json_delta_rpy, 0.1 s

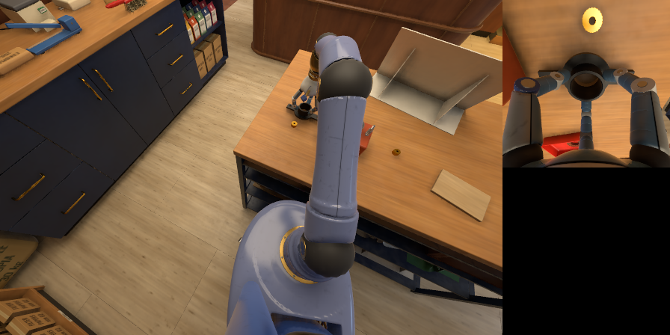R 640 10 44, 0 0 -100, 80 60 0, 54, tips 0 -35 147, 31 18 147, -29 17 146. Base. Head 8 62. Camera 4 160 627, 47 6 -88, 14 -99 0

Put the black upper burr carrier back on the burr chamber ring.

{"arm": {"grip": 0.25, "thumb": {"thumb_x": 0.0, "thumb_y": 6.2, "thumb_z": -2.8}, "index": {"index_x": -7.3, "index_y": -4.3, "index_z": -4.5}, "middle": {"middle_x": 7.3, "middle_y": -5.0, "middle_z": -4.7}}}
